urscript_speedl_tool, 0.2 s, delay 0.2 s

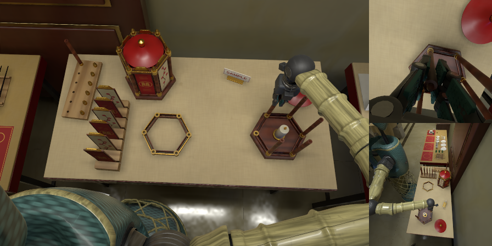R 352 1039 476, 0 100 1, 99 0 -13, 13. Base. Camera 1252, -1 94 34, 100 1 0

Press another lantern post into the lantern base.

speedl(in_tool([-0.001, 0.000, 0.026, 0.00, 0.00, 0.00]), a=5)
rq_move(255)
set_base([0.000, 0.000, 0.00])
